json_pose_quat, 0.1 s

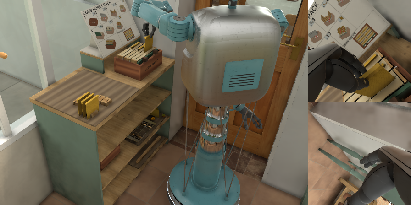R 60 -292 611, -85 -6 -52, 23 -93 -27, 96, tips 15 -12 123, 21 106 124, 4 106 125. L 599 239 1020, -4 7 -100, -72 -70 -2, 6, tips 14 -36 125, 23 -58 126, 7 -58 125. Base. Camera -1199 667 1822, 79 -21 -58, -24 -97 3
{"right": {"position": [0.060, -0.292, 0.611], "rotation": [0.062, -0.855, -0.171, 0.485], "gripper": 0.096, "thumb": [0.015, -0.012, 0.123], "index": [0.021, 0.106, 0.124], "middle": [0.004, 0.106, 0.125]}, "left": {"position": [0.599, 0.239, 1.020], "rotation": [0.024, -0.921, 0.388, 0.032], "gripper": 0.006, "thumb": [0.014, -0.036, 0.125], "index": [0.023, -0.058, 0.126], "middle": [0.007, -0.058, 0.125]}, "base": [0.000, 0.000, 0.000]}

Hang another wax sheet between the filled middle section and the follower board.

{"left": {"position": [0.598, 0.240, 1.015], "rotation": [0.020, -0.923, 0.384, 0.028], "gripper": 0.000, "thumb": [0.015, -0.048, 0.121], "index": [0.022, -0.052, 0.124], "middle": [0.006, -0.052, 0.123]}}
